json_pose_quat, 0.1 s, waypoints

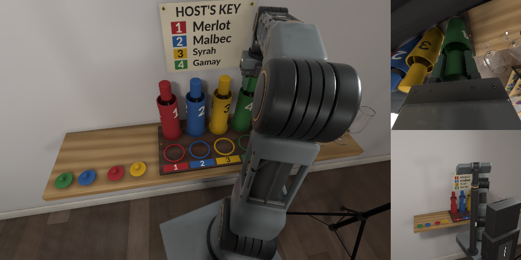R 418 -218 219, 0 0 -100, -37 -93 0, 35. Base. Camera 11 139 592, 59 -23 -77, -36 -93 0
{"arm": {"position": [0.418, -0.218, 0.219], "rotation": [0.001, -0.982, 0.190, -0.001], "gripper": 0.035}, "base": [0.000, 0.000, 0.000]}

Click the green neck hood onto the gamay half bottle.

{"arm": {"gripper": 0.048}}
